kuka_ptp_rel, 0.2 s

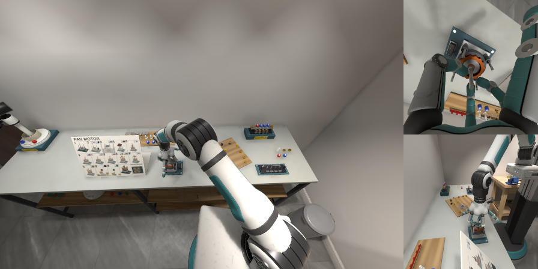R joints -48 59 77 0 43 -24, 481 474 961, 0 0 -100, 31 95 0, 25, tips 0 -21 133, 112 -36 129, 12 17 133, -12 16 132, -111 -36 131. Torso joints 866. Base. Camera 20 200 1808, 64 7 -76, 12 -99 0

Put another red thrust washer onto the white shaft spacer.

PTP_REL {A1 0.59, A2 -5.29, A3 3.27, A4 0.01, A5 2.03, A6 -0.59}
GRIP(27.0)
